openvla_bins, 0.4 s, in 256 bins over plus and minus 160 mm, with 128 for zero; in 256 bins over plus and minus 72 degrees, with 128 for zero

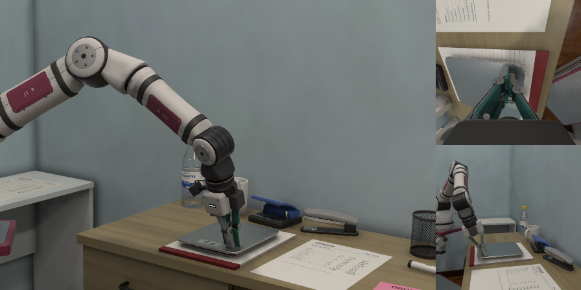R 30 218 1567, 16 88 45, -53 46 -71, 0. Camera 1291, 2 -98 -17

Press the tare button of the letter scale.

129 88 152 132 140 136 60
